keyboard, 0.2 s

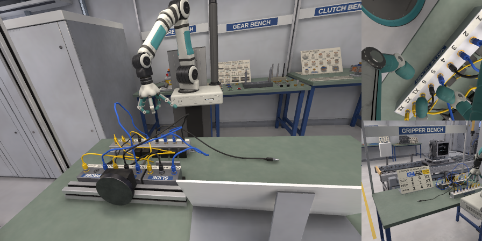R -172 295 805, 6 100 -3, -45 0 -89, 43, tips 0 -29 132, 113 -37 129, 17 23 133, -18 24 133, -110 -35 132. Base. Camera 473, -4 41 91, 99 11 0

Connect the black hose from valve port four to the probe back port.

> d19 w2 q4 j1
